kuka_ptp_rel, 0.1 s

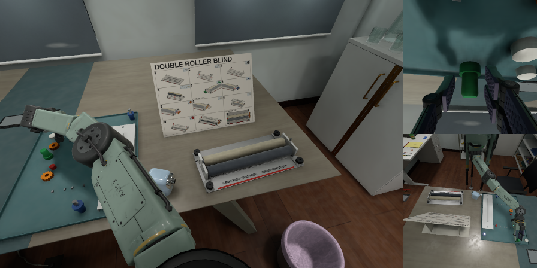R joints -33 91 -113 35 -111 44 -121, 848 617 791, 66 35 -67, -47 88 0, 38. Torso joints 612. Base. Head 2 45. Camera 237 3 1344, 71 2 -70, 3 -100 0

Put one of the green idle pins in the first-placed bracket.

GRIP(0.5)
